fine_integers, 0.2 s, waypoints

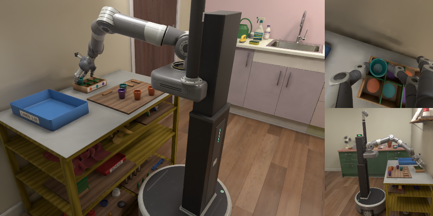R 857 54 876, 54 17 -82, 32 -95 2, 45, tips 0 -36 176, 30 107 170, 0 32 178, -30 107 170. Base. Camera -483 980 1433, 51 -73 -45, -82 -58 2
85703,5384,87648,-28853,-4782,-9070,4540,0,-3628,17615,3034,10664,17019,0,3241,17808,-3034,10661,17023,0,0,0

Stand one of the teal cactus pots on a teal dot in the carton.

85715,5395,86233,-28839,-4773,-9106,2999,0,-3265,17563,3034,10617,17038,0,2632,17670,-3034,10650,17035,0,0,4
